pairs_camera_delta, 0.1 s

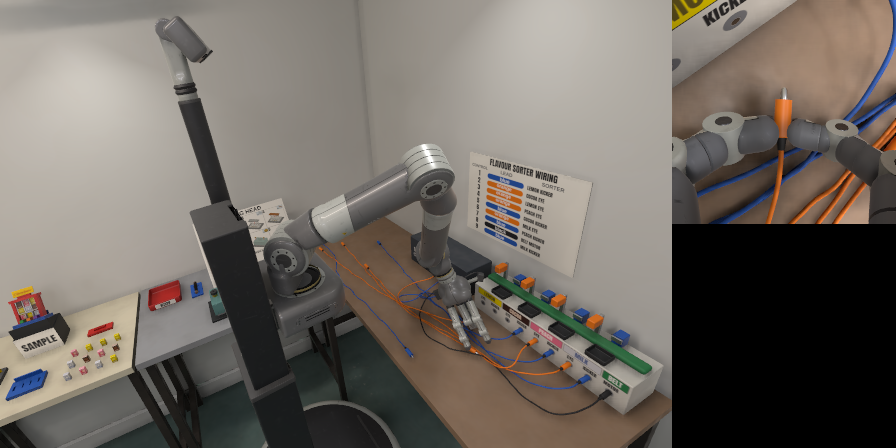R 452 319 1144, 54 83 17, -27 36 -89, 5, tips 0 -16 158, 30 95 176, 0 12 160, -30 105 170. Base. Camera 882, -14 -88 -45

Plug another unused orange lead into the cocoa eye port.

position x=+18 y=+9 z=+1 rotation rx=+0.9 ry=-3.3 rz=-2.6 grip=-5 thumb thumb_x=+0 thumb_y=+7 thumb_z=-4 index index_x=+0 index_y=+0 index_z=+0 middle middle_x=+0 middle_y=-10 middle_z=-6 ring ring_x=+0 ring_y=-6 ring_z=+3 | base forward=+0 left=+0 turn_left=+0.0
